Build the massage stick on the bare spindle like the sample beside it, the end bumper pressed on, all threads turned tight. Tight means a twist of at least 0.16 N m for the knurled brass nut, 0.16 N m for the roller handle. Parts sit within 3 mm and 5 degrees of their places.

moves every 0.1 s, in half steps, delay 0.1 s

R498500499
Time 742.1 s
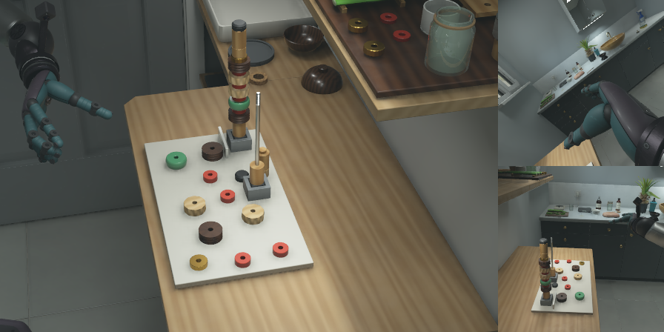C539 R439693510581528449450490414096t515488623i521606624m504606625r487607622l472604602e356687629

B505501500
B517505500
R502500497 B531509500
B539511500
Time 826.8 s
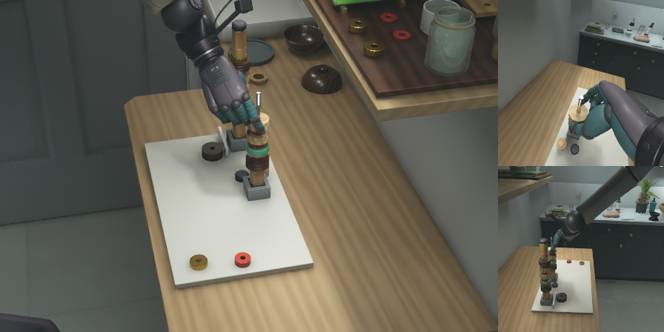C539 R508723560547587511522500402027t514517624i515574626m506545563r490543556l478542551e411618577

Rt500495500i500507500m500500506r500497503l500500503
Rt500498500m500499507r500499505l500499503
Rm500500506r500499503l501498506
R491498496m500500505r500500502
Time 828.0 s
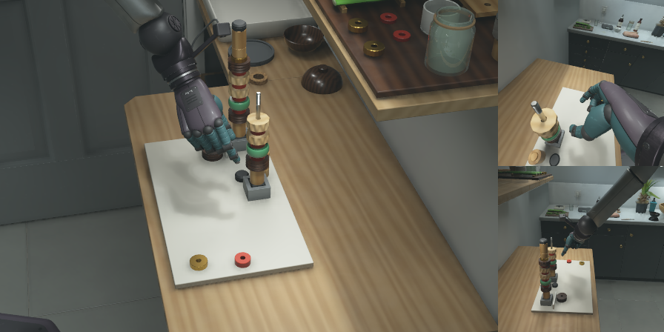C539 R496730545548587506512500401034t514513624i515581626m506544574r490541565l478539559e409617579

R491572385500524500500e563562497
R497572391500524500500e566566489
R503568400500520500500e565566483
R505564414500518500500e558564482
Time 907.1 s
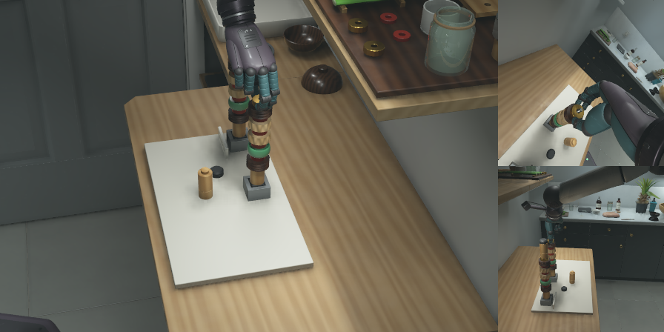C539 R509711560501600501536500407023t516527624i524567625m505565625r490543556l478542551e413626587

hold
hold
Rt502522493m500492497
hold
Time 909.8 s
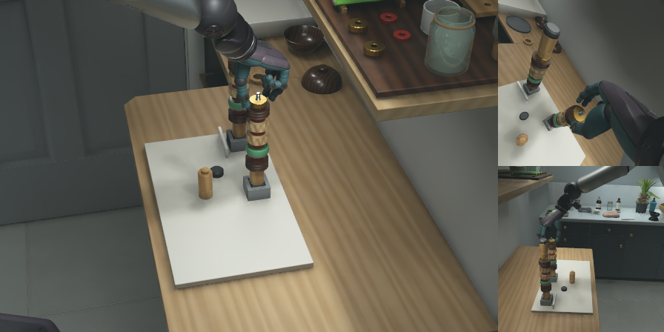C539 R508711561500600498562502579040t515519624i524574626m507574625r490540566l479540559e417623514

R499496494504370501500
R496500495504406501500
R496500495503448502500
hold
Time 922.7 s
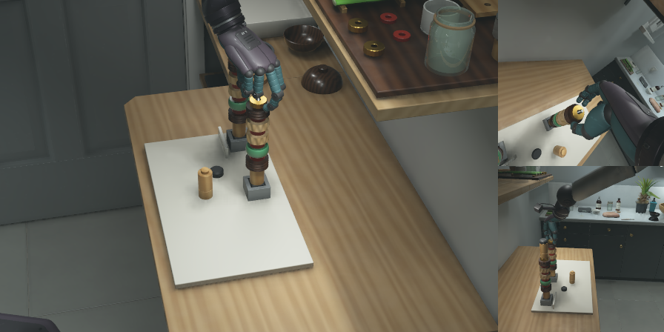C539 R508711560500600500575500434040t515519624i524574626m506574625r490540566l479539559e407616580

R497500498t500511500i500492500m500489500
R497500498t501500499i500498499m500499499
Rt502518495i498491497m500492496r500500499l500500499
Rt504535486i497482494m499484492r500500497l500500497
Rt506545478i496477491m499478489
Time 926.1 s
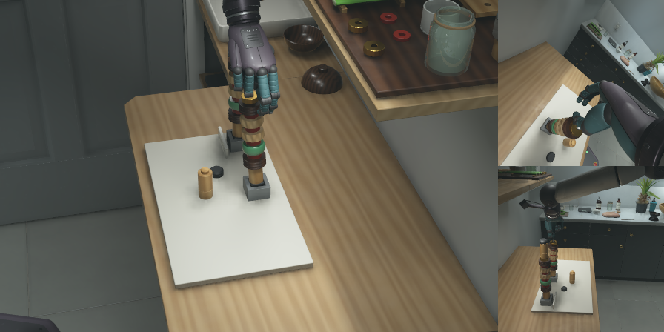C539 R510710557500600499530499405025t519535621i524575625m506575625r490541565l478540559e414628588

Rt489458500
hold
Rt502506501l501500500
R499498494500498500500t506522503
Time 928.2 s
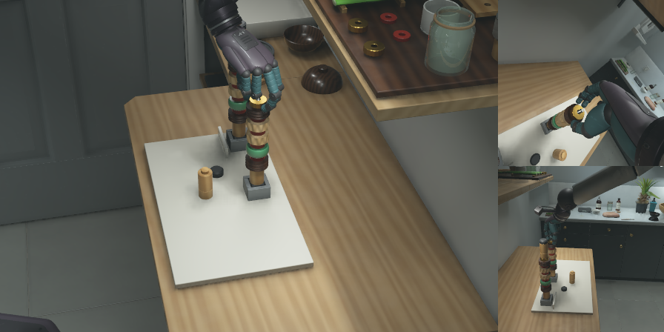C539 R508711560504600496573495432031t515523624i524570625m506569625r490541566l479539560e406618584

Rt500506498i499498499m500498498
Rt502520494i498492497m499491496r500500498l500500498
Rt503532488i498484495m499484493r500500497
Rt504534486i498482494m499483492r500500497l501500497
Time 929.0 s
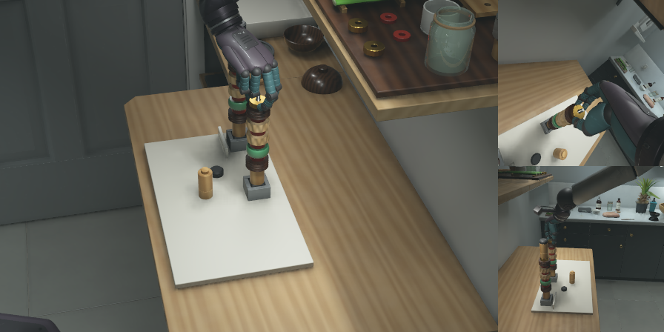C539 R508711560503600496570495429022t515528624i524566625m504565625r490540561l479540555e407618584

R498498499500548500500
R497498498500550500500m501482492r500501497l500501498
R497498498500546500500
R497498498500534500500
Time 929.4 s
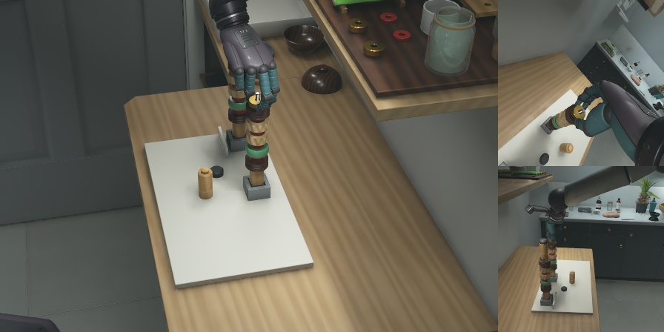C539 R508711560502600496547495412022t508528623i524564625m506566625r490541557l478540553e410625590

Rt513535485i497484494m500480491r500501499l500501498
hold
Rt516535485i497484495r500501499l500501499
hold
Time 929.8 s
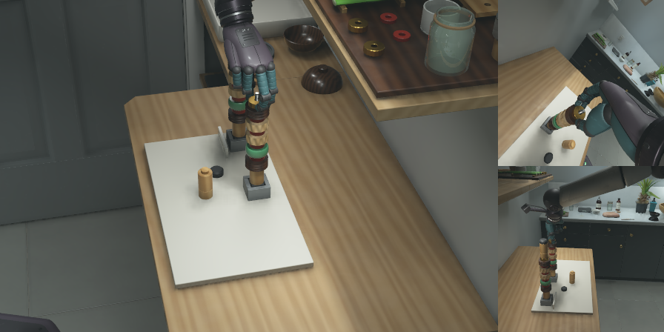C539 R508711560502600495540495408022t507528623i524563625m508566625r490542557l478541551e411627590

Rt517535485m497480491
hold
R497498498500506500500
R497498498500514500500t518535485i496483494
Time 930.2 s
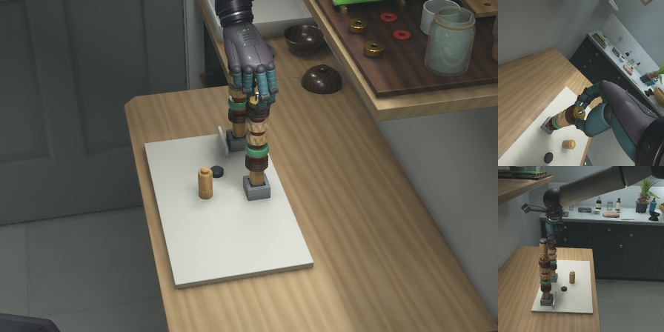C539 R508711560502600495540495408022t508528624i525563625m506566625r490543556l478542551e411627590

R497498498500520500500
R497498498500524500500t519536484
R497498498500522500500
Rt514534485i496480492m500488494
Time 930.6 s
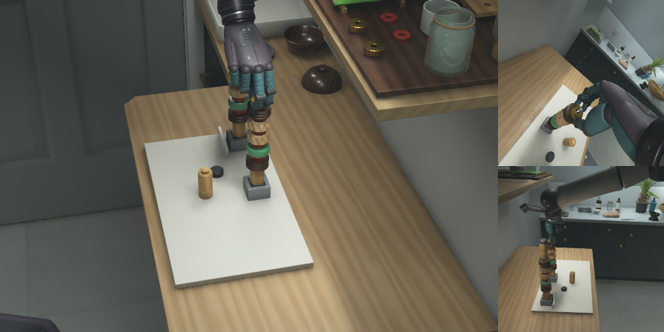C539 R508711560501600495531495405020t513528624i525566626m505561624r490543556l478542551e413629591

hold
Rt508526489i496476491m500502501
Ri496473490m501507505
Ri496472490
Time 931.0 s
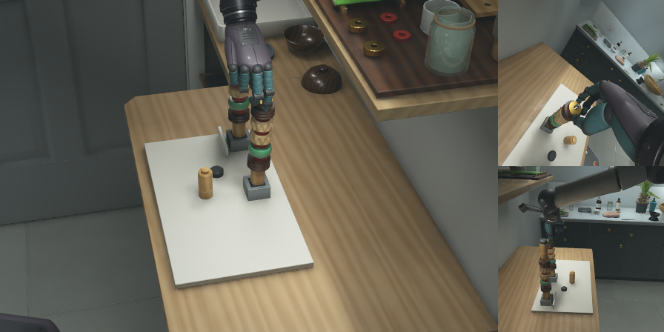C539 R508711560501600495527495404015t518532623i524570626m506554621r490543556l478542551e414630591

Rt507525489i497473490m500502501
Rt505519493i498480494m500499500
R497498498t502507498i499493498
R495498497t500499500i499501500m500501500
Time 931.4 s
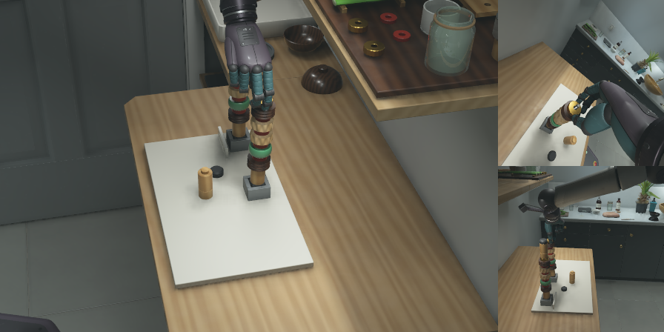C539 R508711560501600495526495404015t518532623i524570626m506555622r490543556l478542551e414630591

R491498496t500497500i500503500m500504500
R489498495t500495500i500505500m500506500
R488498497t499482501i500515499m500522502r500499502l501499504
R488496497t498476500i500514499m500524502r500498506l500499503
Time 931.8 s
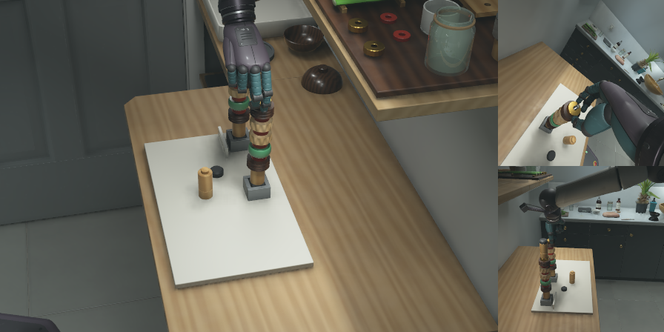C539 R507711560501600495526495404026t517527623i523575626m506560623r490543556l478542551e413630591

R486494495t498484500i500507499r500499505l501498506
R480492494t499495500m500508501l500500503
R468494490i500498500r500500502l500500503
R457496488r500500502l500500502
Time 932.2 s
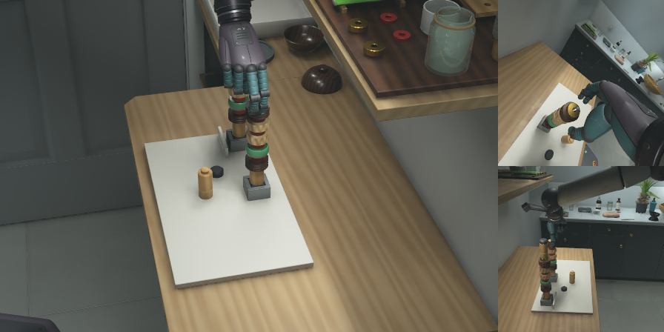C539 R505710559501600495526495404060t515509624i523585625m506583625r490541562l478540557e412628592

R454500486m500501500
R455506488r500500502
R449522487500492500500l501500501
R439542490502480501500r500500502
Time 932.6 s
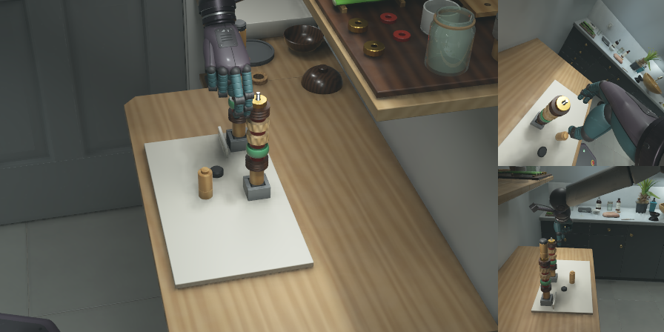C539 R497712557501600495527495404059t516509624i523584625m506584625r490541565l479540559e406623592

R437566493504468501500r500499501l500499501
R442586497506460502500r500499501
R453598502506456502500
R463600504503456502500
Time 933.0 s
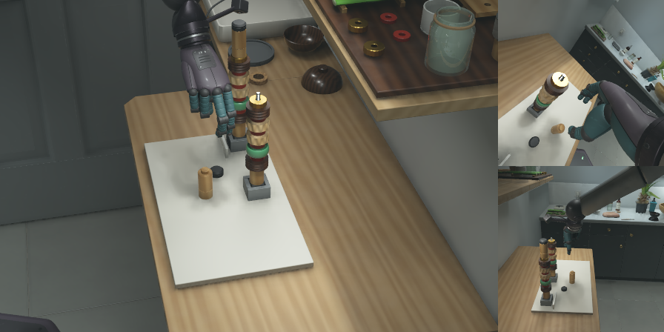C539 R488722557501600497543497410059t516509624i523584625m506584625r490540566l478539560e402621593

R473594504503462502500
R479584503503468502500
R486570500503476502500
R489558502503482499500
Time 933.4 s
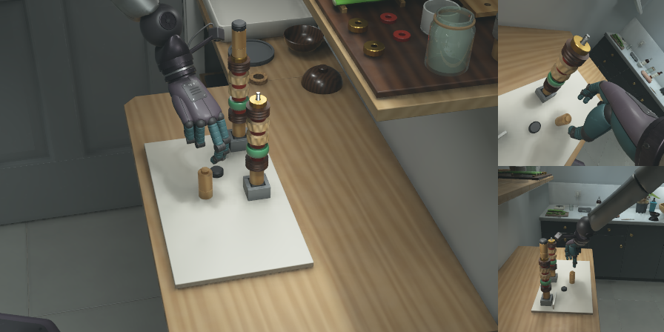C539 R484739557500600499563500422059t516509624i523584625m506584625r490540566l478539560e405625595

R493542500
R496530499
R497516498500498500500
hold
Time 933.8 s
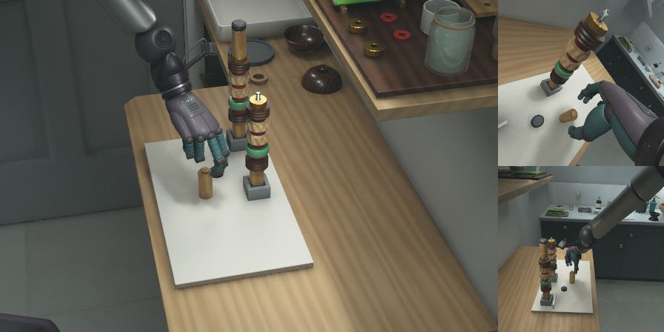C539 R484745558500600500566500425059t516509624i523584625m506584625r490540566l478539560e407628597

hold
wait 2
R496526499t499506500i500495500m500495500
R496552499
R496568499t500505500i500495500m500495500
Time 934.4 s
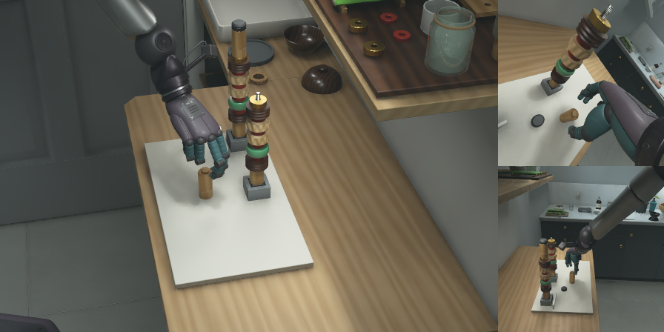C539 R484746558500600500566500425057t515511624i523583625m506583625r490540566l478539560e407629597

R497566501t500504500i500495500m500495500
R498550499t500504500i500495500m500495500
R498534499t500504500i500495500m500495500
R497518498t500504500i500495500m500495500
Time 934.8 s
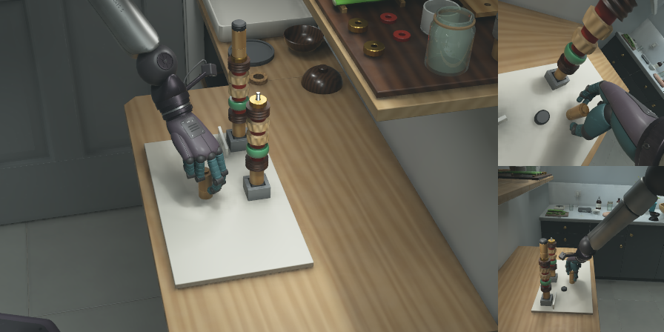C539 R483758558500600500566500425042t515518624i523575625m506575625r490540566l478539560e412639601

R497508498t500504500i500495500m500495500
Rt500504500i500495500m500495500
Rt500504500i500495500m500495500
Rt500504500i500495500m500495500
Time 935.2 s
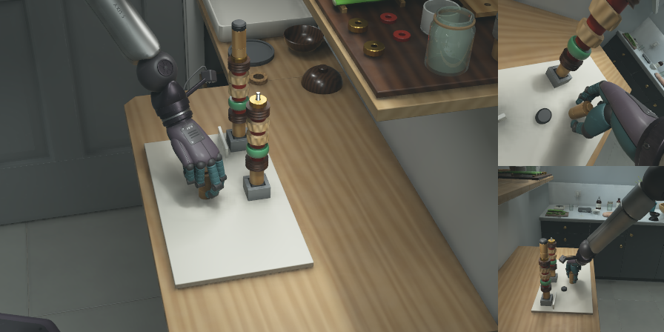C539 R483760558500600500566500425031t515522624i523569625m506569625r490540566l478539560e412640602

Rt500504500i500495500m500495500
Rt500504500i500495500m501495500
Rt500501500i500495500m501495500
R498488499t500504499i500498499m500499499
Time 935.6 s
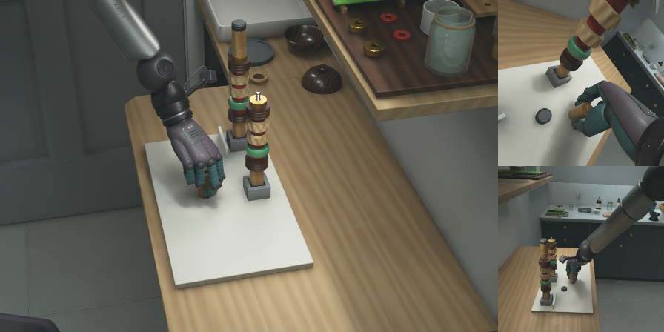C539 R483759558500600500566500425023t515525625i524563626m506563626r490540566l478539560e412640602

R498476499t501512497i499496498m499496498r500501498l501501498
R498454499500496500500t502520495i499494498m499494497r500500497
R499432497500492500500t502519495i499492498m500492497r500500497l501500497
R501408498500486500500i499490497m500491496r500500497l501500497
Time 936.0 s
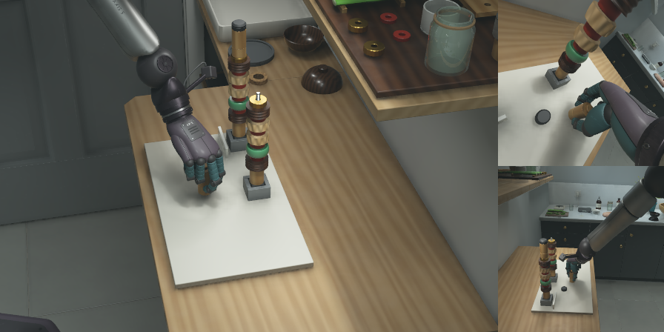C539 R483755558500600500567500426021t516528624i524564625m506563625r490540564l479540558e410635600

R506388499500482500500i498489497m500490496r500500497
R511376498500478500500r500500497l500500498e457398427
R517368500500474500500t501518495r500500497l500500498e457398415
R526366498500470500500
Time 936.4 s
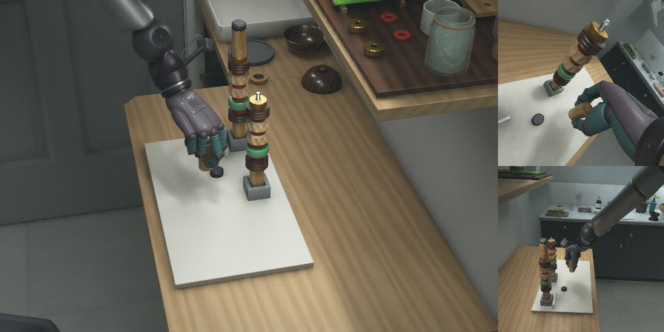C539 R485737558500600500575500433020t516527624i524563626m506562625r491540560l479539555e403619589

R534364499500468500500m500492497r500501497l500501498
R545366502500468500500
R554370503500470500500
R561376503500472500500r499501499l500501499
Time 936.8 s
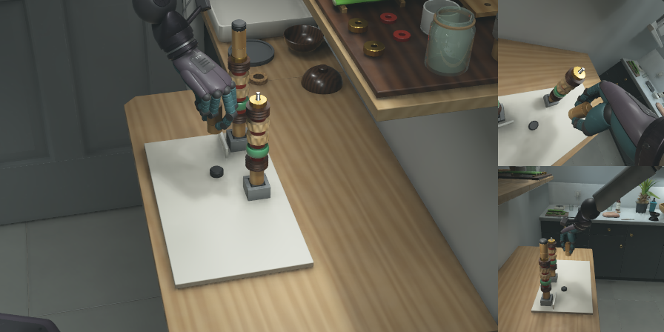C539 R490718558500600500584500446020t515527624i524563626m506563625r491541557l479540553e398609577

R564384505501474498500
R564400505501480498500
R560420505501484498500r500502499l500501499
R548446504
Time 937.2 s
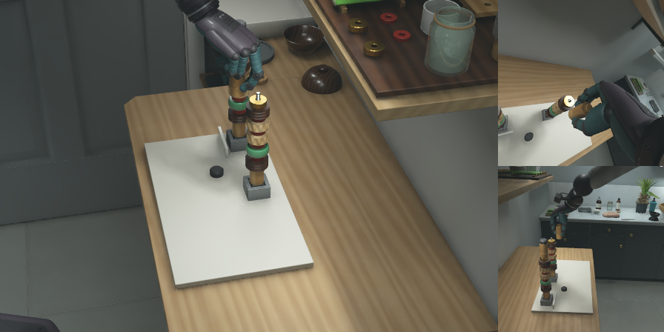C539 R502697559500600500592500460020t515527624i524563626m507563625r490542556l478541552e397604564

R537468503500488500500
R521486502502464501500
R510494500502432501500
R502498497501408498500
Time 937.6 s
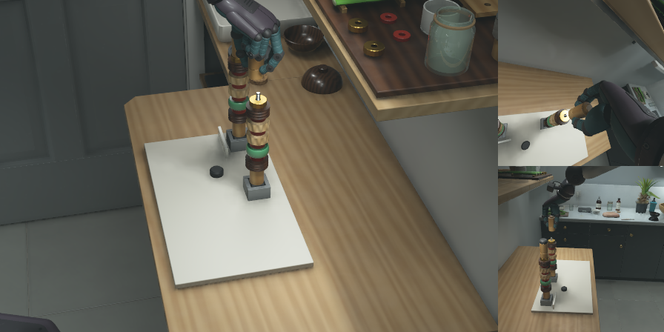C539 R508693560500600500595500468020t515527624i524563626m507563625r490543556l478542551e400604561

R499498494501396498500
R498496496501390498500
R498494499501384498500
R498492499502378497500
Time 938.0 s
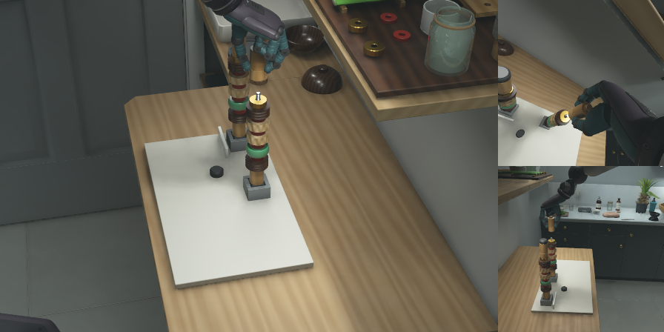C539 R508693560498600499596502529020t515527624i524563626m507563625r490543556l478542551e404606534

R498492499505376496500
R498492496506374499500
R498496496506374499500
R498498496503384499500
